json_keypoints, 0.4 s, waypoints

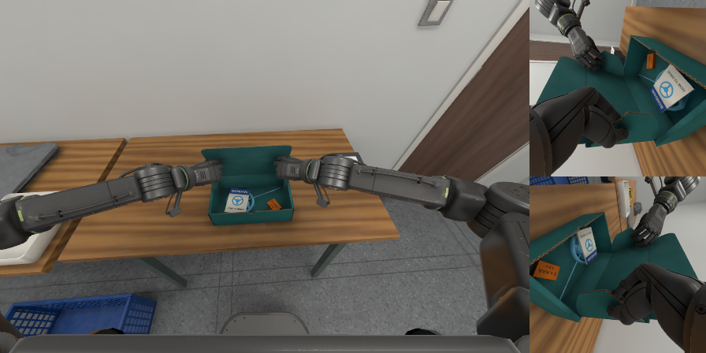R 529 -64 179, 68 0 -73, 7 100 6, 0, tips 11 24 103, 18 34 103, 3 36 104, -10 55 101, -22 60 91. L 513 161 178, 68 10 -73, -21 97 -6, 0, tips 11 -25 103, 16 -36 103, 5 -36 105, -10 -55 101, -22 -61 91. Base. Head 0 50. Camera 128 0 639, 64 0 -77, 0 -100 0
{"right": {"points": [447.0, -63.7, 266.6, 528.4, -73.9, 178.4, 529.8, -54.0, 179.7], "thumb": [11.5, 23.9, 103.4], "index": [18.3, 34.5, 102.6], "middle": [3.4, 35.5, 103.5], "ring": [-10.1, 55.0, 101.4], "little": [-22.1, 60.4, 91.4]}, "left": {"points": [432.1, 148.5, 265.9, 511.2, 170.7, 177.9, 515.5, 151.2, 179.1], "thumb": [11.5, -24.8, 103.4], "index": [15.7, -35.7, 103.0], "middle": [4.7, -35.9, 104.5], "ring": [-10.3, -54.6, 101.5], "little": [-21.9, -61.4, 91.5]}, "base": [0.0, 0.0, 0.000], "head": [0.001, 0.874]}

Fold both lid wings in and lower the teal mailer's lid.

{"right": {"points": [388.0, -67.4, 177.2, 494.7, -75.9, 121.9, 495.6, -56.1, 124.2], "thumb": [15.7, 39.9, 98.4], "index": [16.0, 28.9, 99.2], "middle": [3.8, 33.1, 102.3], "ring": [-10.2, 54.8, 101.4], "little": [-24.4, 59.6, 91.3]}, "left": {"points": [373.0, 145.2, 174.4, 477.5, 168.7, 119.3, 481.1, 149.2, 121.6], "thumb": [16.0, -39.9, 99.2], "index": [16.4, -29.2, 99.6], "middle": [4.0, -33.7, 103.1], "ring": [-10.3, -54.0, 101.5], "little": [-23.4, -60.5, 91.5]}, "base": [-0.5, -0.6, 0.000], "head": [0.000, 0.862]}
